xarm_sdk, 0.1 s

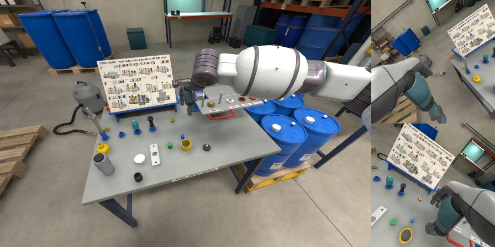R 723 -154 254, 0 2 -100, 100 3 0, 60, tips 21 17 153, 34 98 154, 9 98 154. L 635 544 433, 1 0 -100, -100 -1 -1, 119, tips 21 14 152, 30 -130 154, 6 -130 154. Base. Head -14 44. Camera 219 -20 646, 70 -18 -69, -24 -97 0
right.set_servo_cartesian([722.7, -153.7, 253.8, -179.9, -0.9, 91.8])
right.set_gripper_position(428)
right.move_thumb(20.8, 17.5, 153.2)
right.move_index(33.6, 97.5, 154.4)
right.move_middle(9.3, 98.0, 154.2)
left.set_servo_cartesian([635.4, 544.1, 433.2, -179.7, -0.1, -89.6])
left.set_gripper_position(850)
left.move_thumb(21.4, 13.5, 151.9)
left.move_index(29.9, -129.6, 153.6)
left.move_middle(5.8, -130.1, 154.5)
base.move(0.0, 0.0, 0.0)
head.move(-14.1, 43.9)

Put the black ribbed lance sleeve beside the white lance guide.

right.set_servo_cartesian([697.1, -110.9, 230.7, -179.7, -0.9, 91.9])
right.set_gripper_position(431)
right.move_thumb(21.0, 16.7, 153.2)
right.move_index(33.6, 97.4, 154.5)
right.move_middle(9.2, 97.7, 154.1)
left.set_servo_cartesian([635.5, 544.1, 433.5, -179.6, -0.1, -89.6])
